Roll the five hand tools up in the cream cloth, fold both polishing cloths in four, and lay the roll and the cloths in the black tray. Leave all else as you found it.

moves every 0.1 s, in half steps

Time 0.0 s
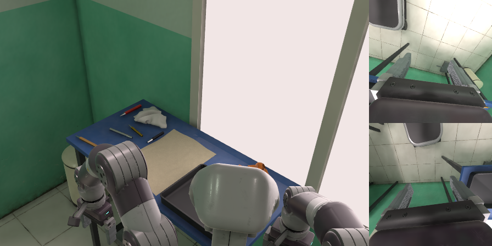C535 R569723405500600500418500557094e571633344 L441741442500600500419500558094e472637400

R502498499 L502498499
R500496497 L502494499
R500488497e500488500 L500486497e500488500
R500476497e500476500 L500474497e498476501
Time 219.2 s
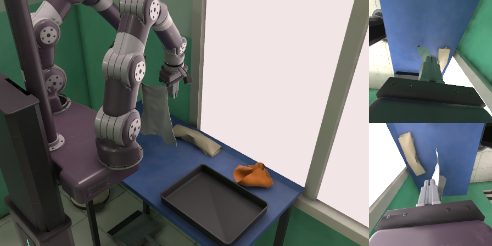C535 R492690560496598522430513429002e473588501 L457696593512599500567491573002e413592557

hold
hold
hold
hold
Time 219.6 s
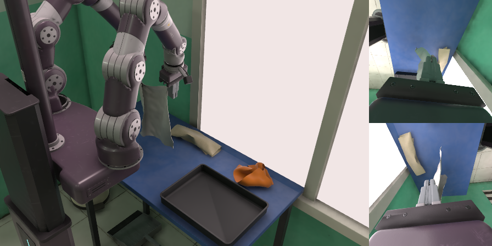C535 R492690560496598522430513429002e473588501 L457696593512599500567491573002e413592557

hold
hold
hold
hold
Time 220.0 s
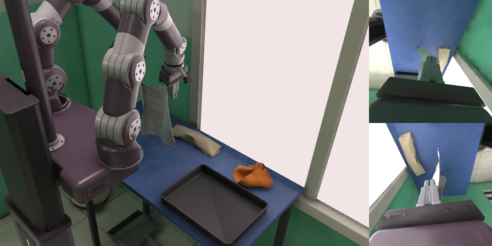C535 R492690560496598522430513429002e473588501 L457696593512599500567491573002e413592557

hold
hold
hold
hold
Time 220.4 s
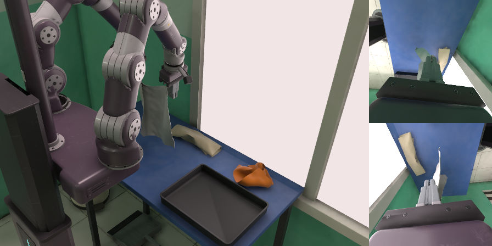C535 R492690560496598522430513429002e473588501 L457696593512599500567491573002e413592557

hold
hold
hold
hold
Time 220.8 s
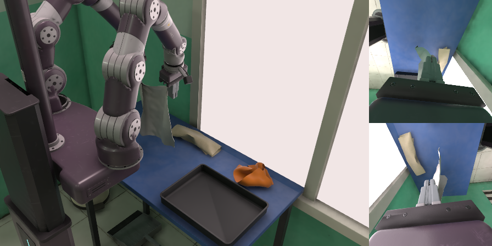C535 R492690560496598522430513429002e473588501 L457696593512599500567491573002e413592557

hold
hold
hold
hold
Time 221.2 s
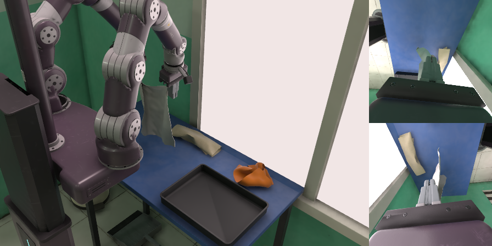C535 R492690560496598522430513429002e473588501 L457696593512599500567491573002e413592557

hold
hold
hold
hold
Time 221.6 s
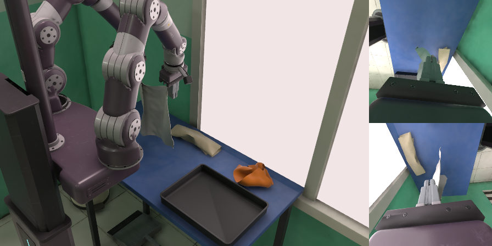C535 R492690560496598522430513429002e473588501 L457696593512599500567491573002e413592557

hold
hold
hold
hold
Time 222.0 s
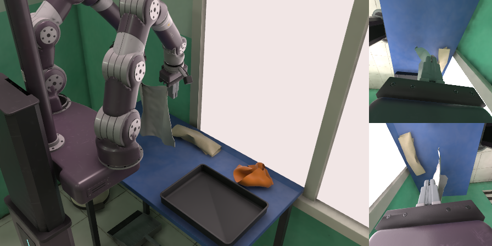C535 R492690560496598522430513429002e473588501 L457696593512599500567491573002e413592557

hold
hold
hold
hold
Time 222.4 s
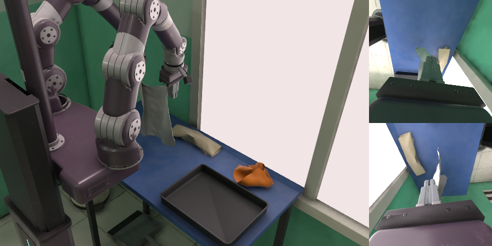C535 R492690560496598522430513429002e473588501 L457696593512599500567491573002e413592557

hold
hold
hold
hold
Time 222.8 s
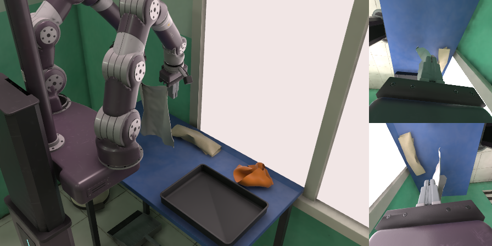C535 R492690560496598522430513429002e473588501 L457696593512599500567491573002e413592557

hold
hold
R493502498 L493502498
R486506498497500500500 L488506497501500502500
R476512496494500499500 L477512500500500503500
